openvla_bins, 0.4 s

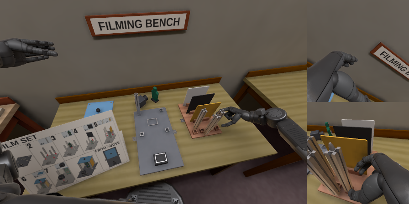R 378 104 678, -63 59 50, -19 -74 65, 46, tips 15 16 124, 24 77 126, 6 77 125, -10 40 66, -21 39 59. L -352 -183 416, 77 -19 61, 61 52 -61, 96, tips 15 12 123, 21 -106 124, 4 -106 125, -13 -107 122, -28 -104 102. Base. Head 4 49. Camera 690, 0 -66 -75

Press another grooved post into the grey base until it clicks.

116 140 138 128 128 128 92 128 132 128 128 123 128 128 124 128 128 128 128 128 128 128 128 128 128 128 128 128 255 128 128 128 128 128 128 128 128 128 128 128 128 128 128 128 128 128 128 128 128
